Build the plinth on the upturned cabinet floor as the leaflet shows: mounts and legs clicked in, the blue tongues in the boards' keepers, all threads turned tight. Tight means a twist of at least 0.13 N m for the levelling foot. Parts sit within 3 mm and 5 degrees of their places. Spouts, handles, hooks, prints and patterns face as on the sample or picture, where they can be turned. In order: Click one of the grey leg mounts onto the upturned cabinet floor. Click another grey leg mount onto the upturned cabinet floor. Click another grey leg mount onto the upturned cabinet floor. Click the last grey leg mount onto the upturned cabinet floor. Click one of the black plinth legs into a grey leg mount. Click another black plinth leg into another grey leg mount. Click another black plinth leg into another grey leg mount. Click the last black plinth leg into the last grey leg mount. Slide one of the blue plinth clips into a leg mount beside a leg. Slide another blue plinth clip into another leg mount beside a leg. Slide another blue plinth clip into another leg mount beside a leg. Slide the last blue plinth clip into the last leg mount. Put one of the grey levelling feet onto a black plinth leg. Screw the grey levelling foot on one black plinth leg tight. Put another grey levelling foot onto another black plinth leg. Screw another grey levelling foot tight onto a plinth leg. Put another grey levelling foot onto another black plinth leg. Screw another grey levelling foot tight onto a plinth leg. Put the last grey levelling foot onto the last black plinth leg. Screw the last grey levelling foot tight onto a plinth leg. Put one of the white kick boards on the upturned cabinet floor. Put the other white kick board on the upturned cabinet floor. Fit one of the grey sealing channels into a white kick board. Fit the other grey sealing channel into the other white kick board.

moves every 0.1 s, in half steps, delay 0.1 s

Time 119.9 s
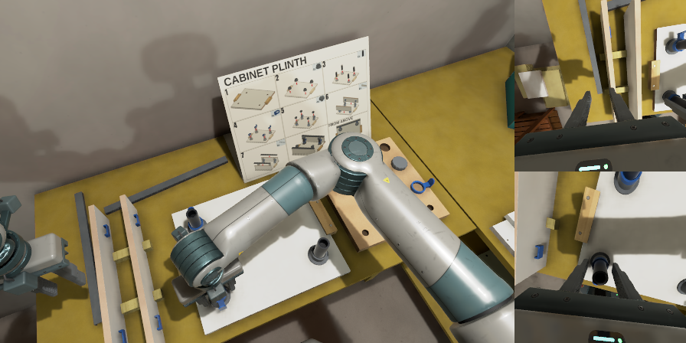C557 R476690290500600500586500551058e547626336 L402664288500600500593500538045e386596204

R505412497
R508412502
R517422508
R542442525
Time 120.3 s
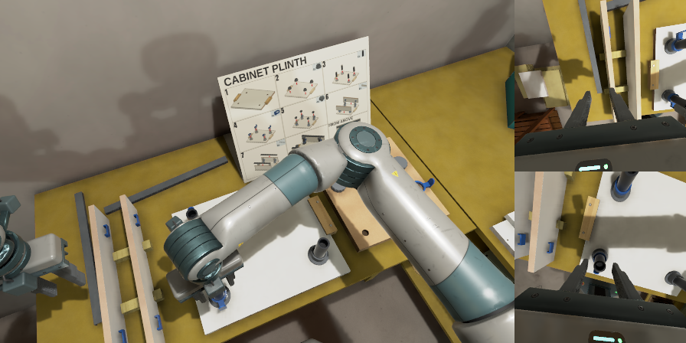C557 R476678289500600500586500551058e547619336 L403664288500600500593500538045e386596204

R571458541
R598476557
R615488567
R622498572
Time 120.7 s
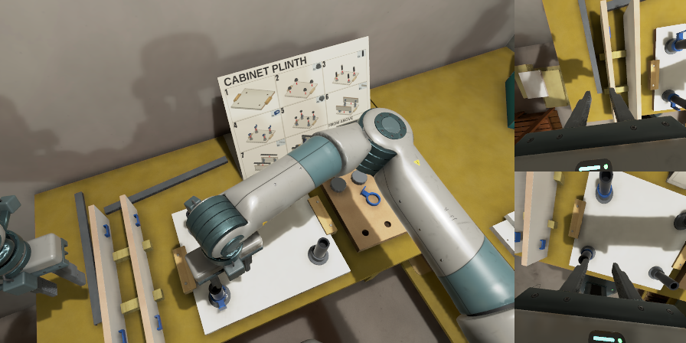C557 R488672297500600500586500551058e556615340 L403664288500600500593500538045e386596204

R624504573
R626506573
R626508573e646516526
R626508573e646512516
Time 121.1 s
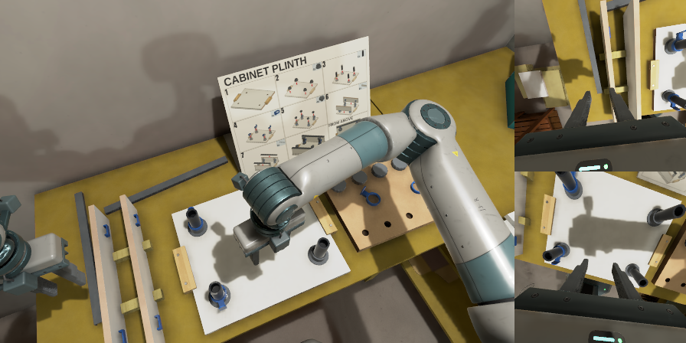C557 R507672309499600500586500551058e579617348 L403664288500600500593500538045e386596204

R626508573
R624508573
R624508573
R624508573
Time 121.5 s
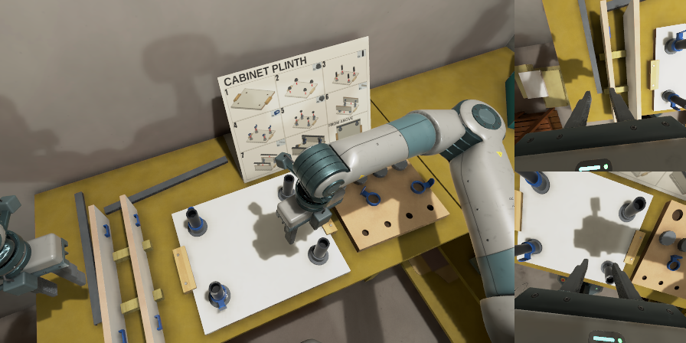C557 R527674321499600500586500551058e603619350 L403664288500600500593500538045e386596204

R626508573e646516475
R626508573
R626508573
R626510573
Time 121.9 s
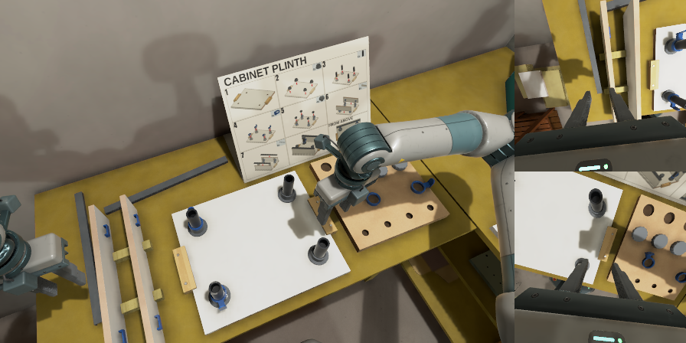C557 R548675333500600500586500551058e628622346 L403664288500600500593500538045e386596204

R624510573
R624514573
R620518570e601514446
R604526560e586514451
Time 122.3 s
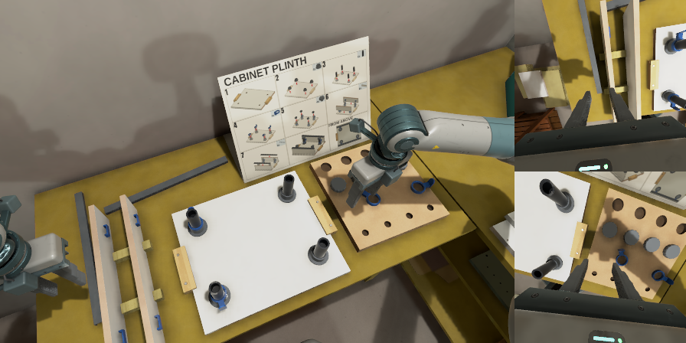C557 R570678347499600500586501551058e653626336 L403664288500600500593500538045e386596204

R584534548e563514462
R553538529
R527534516
R509524504
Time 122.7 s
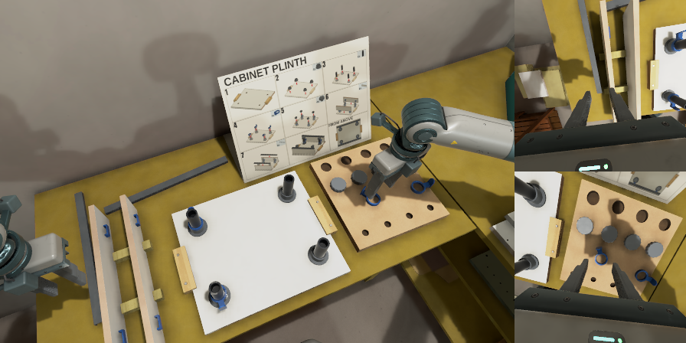C557 R580683353500600500586500551058e661628331 L403664288500600500593500538045e386596204

hold
hold
hold
hold
hold
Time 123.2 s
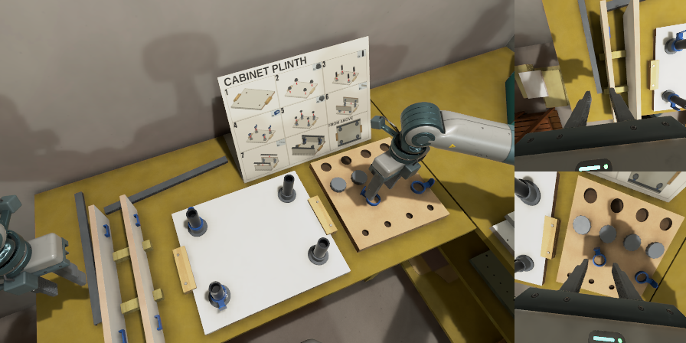C557 R581685354500600500586500551058e662629330 L403664288500600500593500538045e386596204

hold
hold
R498500500
hold
hold
R500498498
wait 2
R501510496
R501524496
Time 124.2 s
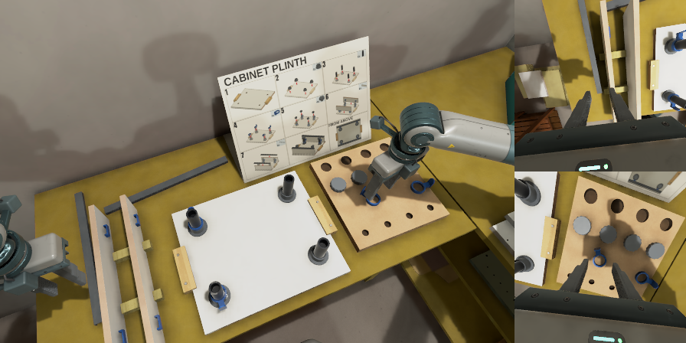C557 R580685354500600500586500551058e662629331 L403664288500600500593500538045e386596204

R501544496
R500556498
R500552498
R500542498
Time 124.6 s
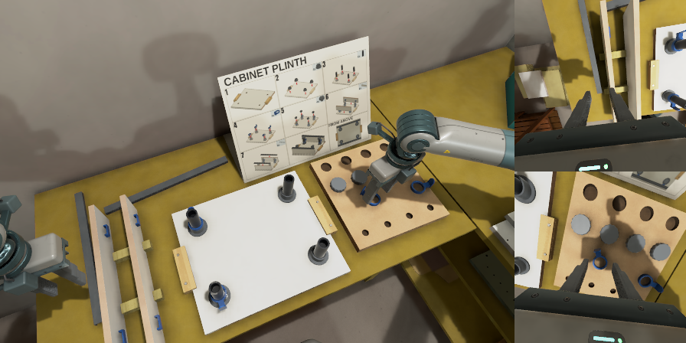C557 R580693353500600500586500551058e662633330 L403664288500600500593500538045e386596204

hold
hold
R500502498
R500500498500500500460
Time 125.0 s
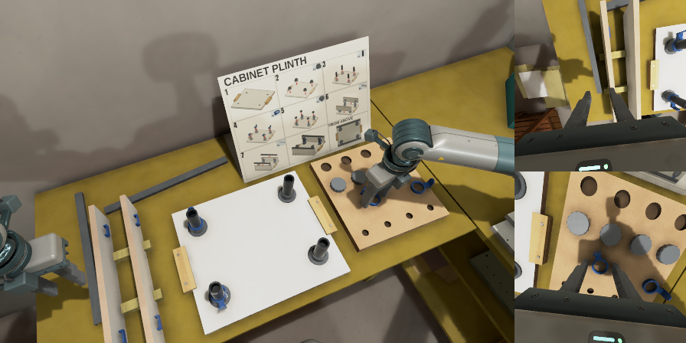C557 R580697353500600500586500551058e662634330 L403664288500600500593500538045e386596204

R502500498500500500460
R502498498500500500460
R502498498500500500490
R500498498500500500490
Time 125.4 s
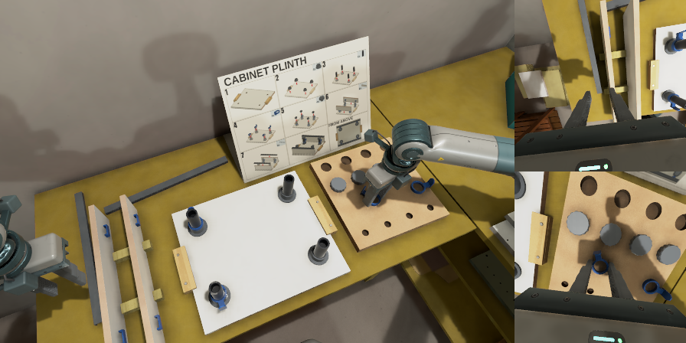C557 R580697353500600500586500551037e662634330 L403664288500600500593500538045e386596204

R500498498500500500490
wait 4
R498486500
R494472501500502500500
R469454502500506500500
R442442504500512500500
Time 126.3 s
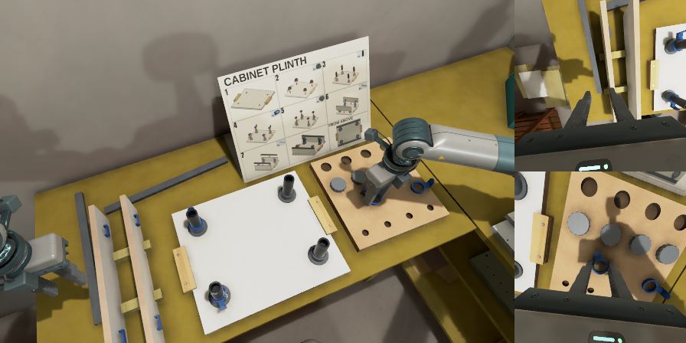C557 R580695353500600500586500550037e662634330 L403664288500600500593500538045e386596204

R411436506500520500500e415472554
R388438507500526500500e396466560
R376442509500530500500e379470561
R369446509502532500500e372470555 Le500496502
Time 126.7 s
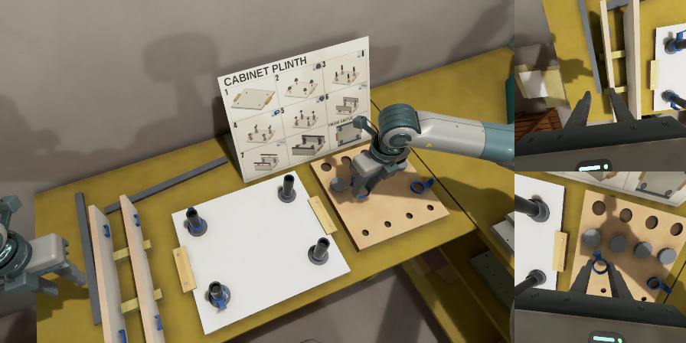C557 R568686355500600500591500542037e650630338 L403664288500600500593500538045e386596204

R367450509502532500500
R367452509502532502500
R365454509500532502500
R367458509502532502500
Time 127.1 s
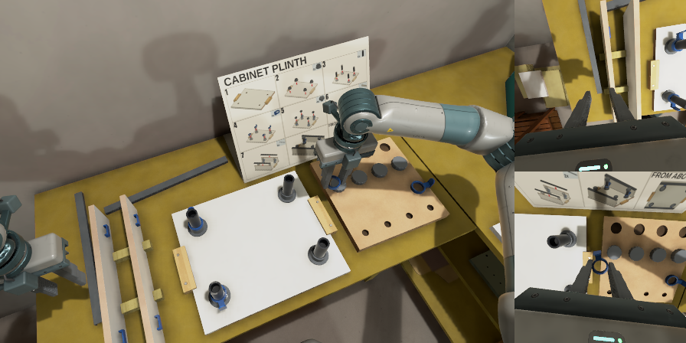C557 R546678357501600500597499525037e629625346 L403664288500600500593500538045e386596204

R380470510502528500500
R396484507502522500500
R429500506502514502500
R458512504
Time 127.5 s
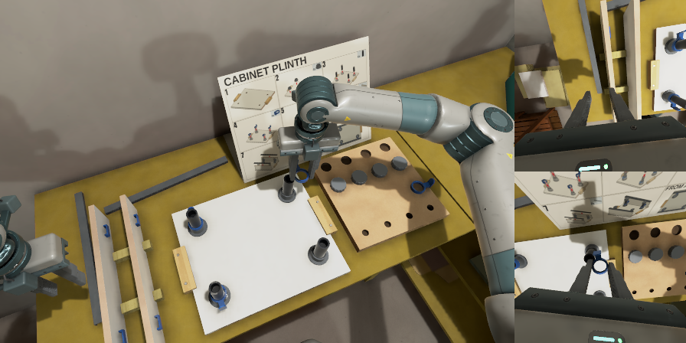C557 R524672358501600500600499508037e605621350 L403664288500600500593500538045e386596204

R484514501
R496508499
R500502498500500500500
hold
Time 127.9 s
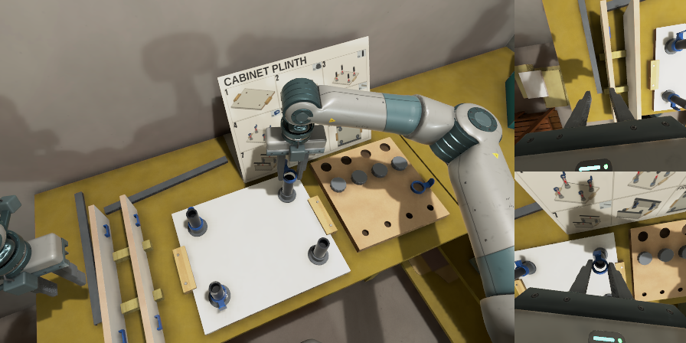C557 R520674359500600500600500505037e604622350 L403664288500600500593500538045e386596204

hold
hold
hold
R504498499
R506498499
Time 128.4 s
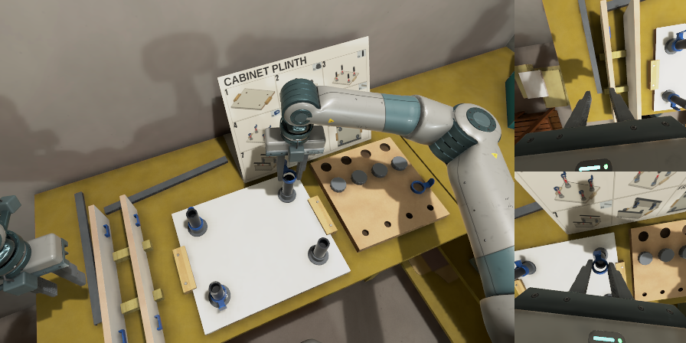C557 R520674359500600500600500505037e603622350 L403664288500600500593500538045e386596204

hold
hold
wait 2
R502504500
R502510500
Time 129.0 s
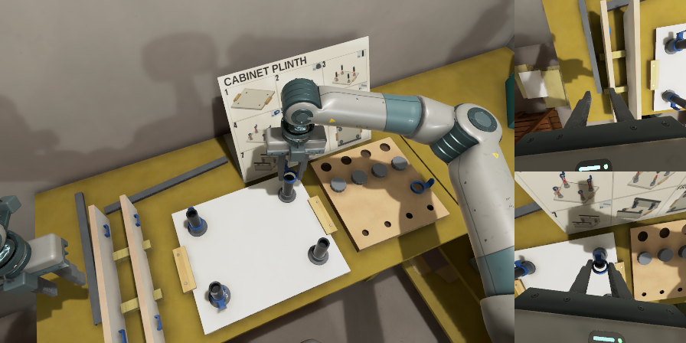C557 R520674359500600500600500505037e604622350 L403664288500600500593500538045e386596204

R502516500
R502518500
R502518500
R502516498
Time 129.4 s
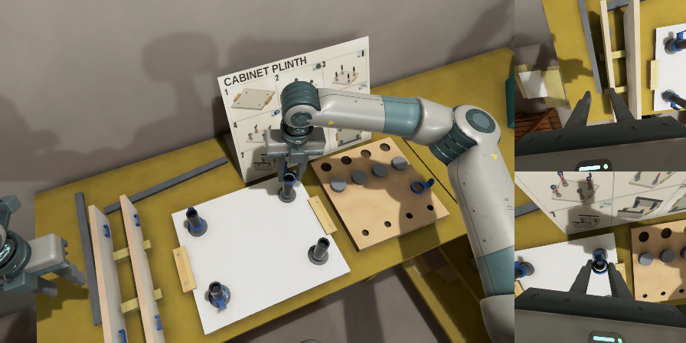C557 R520677359500600500600500505037e604623350 L403664288500600500593500538045e386596204

R502508498
R502504498500500500510
R502502498500500500508
hold
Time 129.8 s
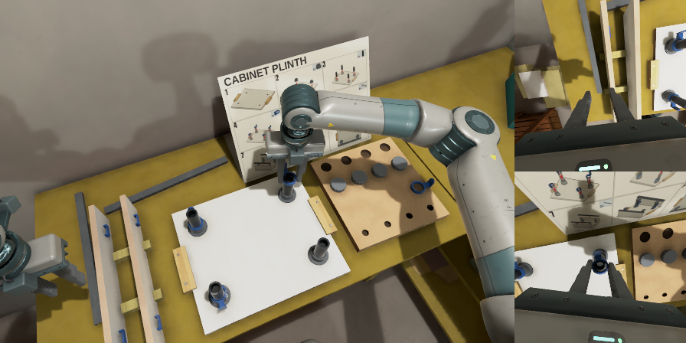C557 R520678359500600500600500505048e604624350 L403664288500600500593500538045e386596204

R502496498
R502494498
R502488498
R502482498
